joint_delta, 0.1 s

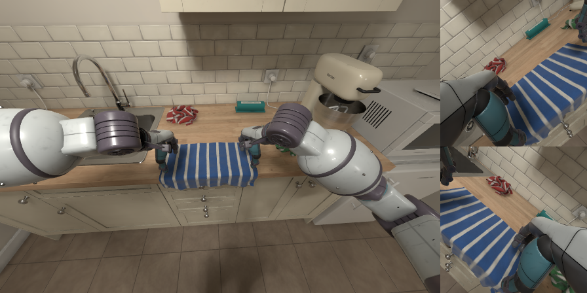R joints 58 45 -35 137 40 -98 47, 572 -153 1012, -1 0 -100, 98 18 -1, 73, tips 21 12 153, 30 105 155, 6 104 154. L joints 111 61 -96 137 48 -72 73, 576 156 1017, 1 0 -100, -99 17 -1, 73, tips 21 -11 153, 30 -104 155, 6 -104 154. Torso joints 483. Base. Head -5 45. Camera 195 -7 1449, 70 -6 -71, -9 -100 0

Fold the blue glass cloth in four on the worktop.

R500500500500500500499499t501500500i500500500m500500500 L500500500500500500500499t500500500i500500500m500500501 B500500500
